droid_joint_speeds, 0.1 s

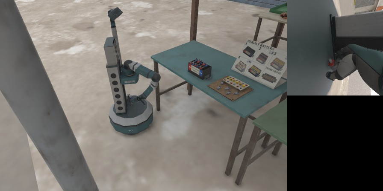R joints 33 96 120 17 123, 60 24 295, -10 66 -74, -99 -15 -1, 60, tips 15 15 124, 21 100 125, 4 79 125. Torso joints 357. Base. Camera 293 -1965 1919, -4 79 -61, 100 -1 -9

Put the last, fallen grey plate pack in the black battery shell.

[-0.20, 0.01, 0.04, -0.03, 0.05, 0.38, 0.000, 0.016, 0.000, 0.001, -0.033, 0.002, 0.000, 0.000, 0.000, 0.000, 0.000, 0.000, 0.00]
